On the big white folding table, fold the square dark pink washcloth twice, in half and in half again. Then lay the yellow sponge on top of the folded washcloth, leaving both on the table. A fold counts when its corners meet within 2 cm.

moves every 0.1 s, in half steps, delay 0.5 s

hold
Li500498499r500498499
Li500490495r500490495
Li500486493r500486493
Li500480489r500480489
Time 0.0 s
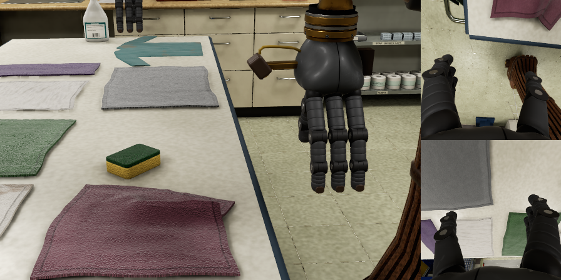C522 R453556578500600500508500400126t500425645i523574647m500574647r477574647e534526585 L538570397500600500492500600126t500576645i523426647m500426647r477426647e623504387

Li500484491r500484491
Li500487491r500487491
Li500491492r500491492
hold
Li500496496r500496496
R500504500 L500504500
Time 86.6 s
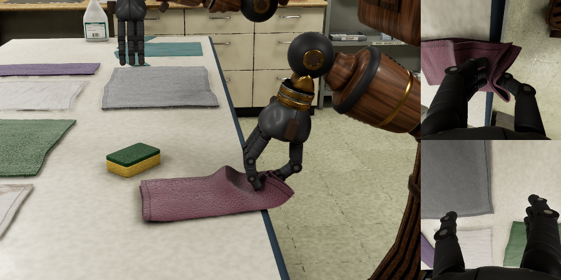C522 R453576578500600500508500400126t500425645i523574647m500574647r477574647e534546585 L527608456470595500595530505010t500515645i523487647m500487647r477487647e624585452

Li500508499
Lt500484493i500507496m500511495r500506497
Lt500472486i500512493m500517493r500511493
Lt500464479i500517490m500522490r500515490
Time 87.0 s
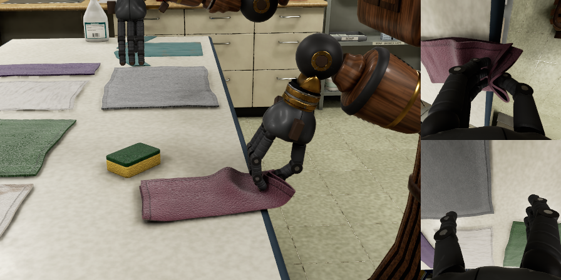C522 R453576578500600500508500400126t500425645i523574647m500574647r477574647e534546585 L528607456466594500594534505007t500513646i523491648m500489649r477494647e628585451

Lt500467480
Lr500508495
Li500516492
Lt500470481
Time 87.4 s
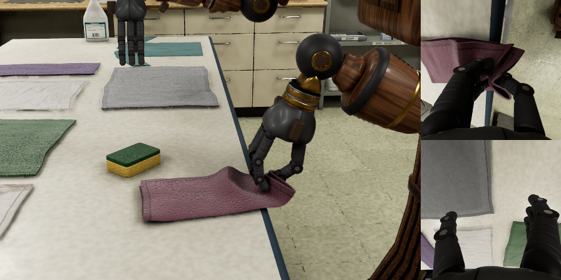C522 R453576578500600500508500400126t500425645i523574647m500574647r477574647e534546585 L528607456466594500594534505007t500515646i523495648m500490648r477498647e628585451

hold
L502502499500500500500t500473483i500513493m500521491r500504498
L501502502500500504500t500491493i500498498m500505496r500488503
L501502502499500507500t500517500i500482501m500483499r500466506
L500502500499500507500t500530501i500468501m500473499r500459505
L497500499499500507500t500534501i500468501m500472499r500464503
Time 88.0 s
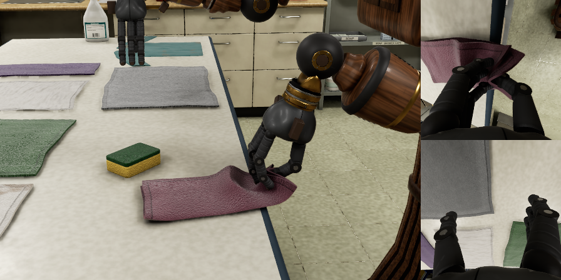C522 R453576578500600500508500400126t500425645i523574647m500574647r477574647e534546585 L528607456465594501594535505002t500509645i523496646m500489648r477506642e628584450

L496496500499500507500t500525500m500481499r500478499
L496496500498500505500t500512499i500490499m500492499r500490499
L496496500500500504500t500503499m500499499
L497496499500500504500m500501500
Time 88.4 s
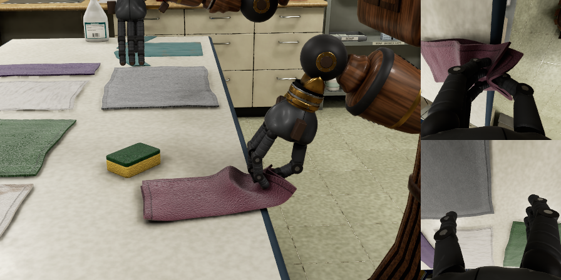C522 R453576578500600500508500400126t500425645i523574647m500574647r477574647e534546585 L528607456462592500592538505013t500514644i523488646m500483647r477490646e630584450

L497496499
L496498500500500500500
L494498501501500497500
L494498501
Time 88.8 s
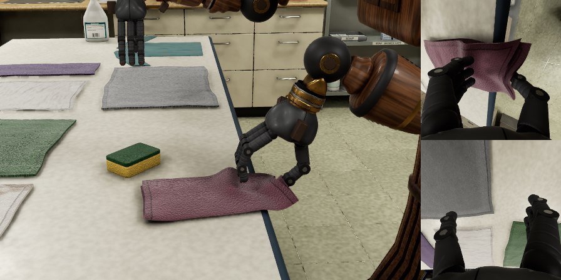C522 R453576578500600500508500400126t500425645i523574647m500574647r477574647e534546585 L527607456458591500590542505063t500541645i523461647m500460647r477462647e632584451

L496496500499498498500
L496496500496498497500
L496496500496498497500
L494500501495498496500
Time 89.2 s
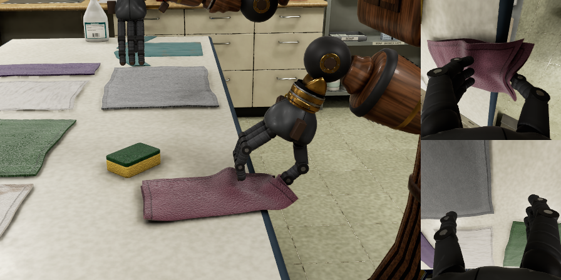C522 R453576578500600500508500400126t500425645i523574647m500574647r477574647e534546585 L526606456457590500590543505062t500540644i523461647m500461647r477461647e632584450

L493502499496498493500
L491506500497498490500
L493508499496498488500
L494506501498500488500
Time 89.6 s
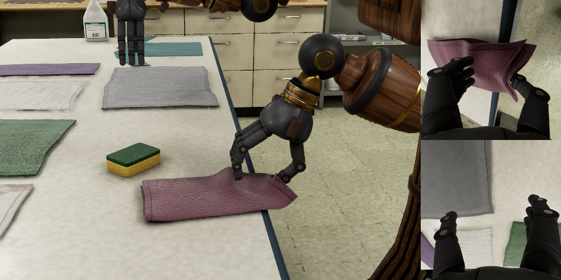C522 R453576578500600500508500400126t500425645i523574647m500574647r477574647e534546585 L525606456458591498591542505062t500540644i523461647m500461647r477461647e629585452

L494506501498500488500
L494508501496498488500
L496508500496498488500
L498508501497500490500
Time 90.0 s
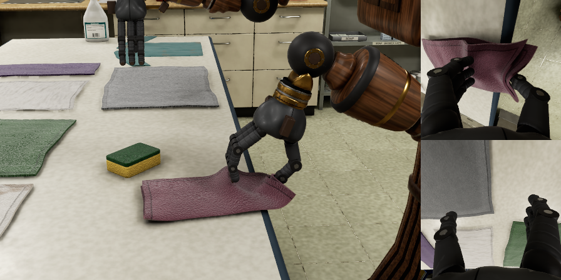C522 R453576578500600500508500400126t500425645i523574647m500574647r477574647e534546585 L523607456464593495593536506062t500540644i523461647m500461647r477461647e624586457

hold
hold
hold
hold
